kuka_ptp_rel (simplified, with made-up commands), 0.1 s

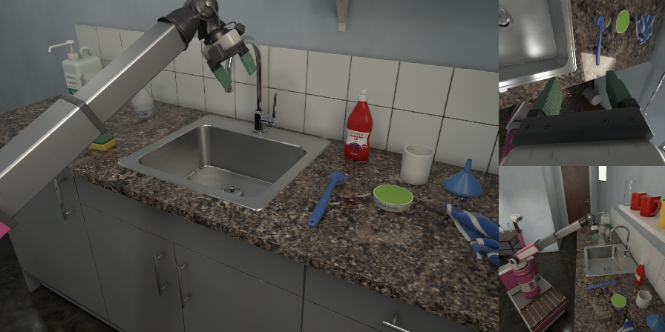R joints -34 117 229 256 -26 -100 -30, 781 471 485, 45 -22 -87, 70 -51 50, 73. Camera 571 -558 775, 20 86 -47, 97 -23 -1

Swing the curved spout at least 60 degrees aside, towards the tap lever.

PTP_REL {A1 -1.11, A2 0.18, A3 4.8, A4 4.6, A5 0.87, A6 0.43, A7 3.59}
GRIP(73.0)
